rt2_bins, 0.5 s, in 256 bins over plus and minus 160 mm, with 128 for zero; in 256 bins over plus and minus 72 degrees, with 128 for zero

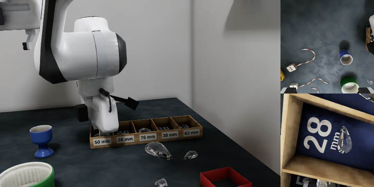R 652 -76 17, 0 0 -100, -90 -44 0, 26. L 633 120 250, 0 0 -100, 0 -100 0, 80. Camera 4 -205 267, 97 3 -22, 2 -100 -4

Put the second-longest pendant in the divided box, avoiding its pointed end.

0 128 128 128 128 128 128 123 128 128 128 128 128 128 0
